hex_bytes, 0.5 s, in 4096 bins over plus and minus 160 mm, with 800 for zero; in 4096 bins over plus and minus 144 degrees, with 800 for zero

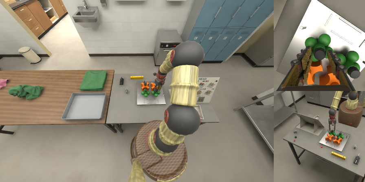R 217 816 555, -1 100 0, -82 -1 -57, 42. Base. Camera 1739, 0 84 55, 100 0 0

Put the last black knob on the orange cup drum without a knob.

7F980476F800800800AF7800800800
